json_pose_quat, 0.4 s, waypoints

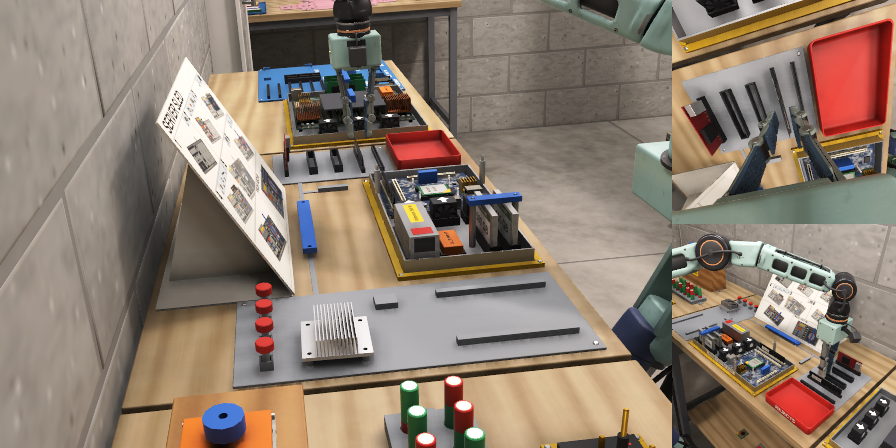R 467 -523 77, -1 1 -100, -100 0 1, 22. Base. Camera 643 953 511, -7 -91 -40, -99 10 -6
{"arm": {"position": [0.467, -0.523, 0.077], "rotation": [0.002, -0.706, 0.708, 0.006], "gripper": 0.022}, "base": [0.000, 0.000, 0.000]}

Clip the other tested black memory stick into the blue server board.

{"arm": {"position": [0.469, -0.529, 0.036], "rotation": [0.000, -0.706, 0.708, -0.001]}}
